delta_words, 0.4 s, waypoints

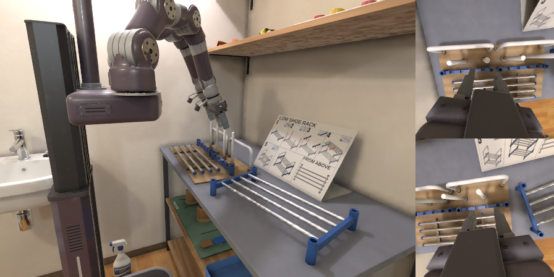R 80 215 1060, 36 92 16, 40 0 -91, 42. L 24 213 1278, 33 94 4, 12 0 -99, 44. Base. Camera 446, 0 26 97, 100 -2 0

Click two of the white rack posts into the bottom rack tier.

R right 11 down 24 away 22 tipaway 1 tipright 1 L right 11 down 17 tipright 1 close 3 B500500500
